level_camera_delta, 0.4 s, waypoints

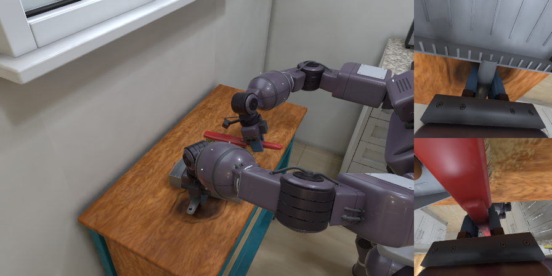R 184 708 834, 34 93 -13, 33 1 94, 22. L -21 750 638, 0 100 0, 94 0 -33, 22. Camera 783, 0 63 78, 100 0 0

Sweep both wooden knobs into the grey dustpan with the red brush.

R522504562500500500478 L500500501500500501479
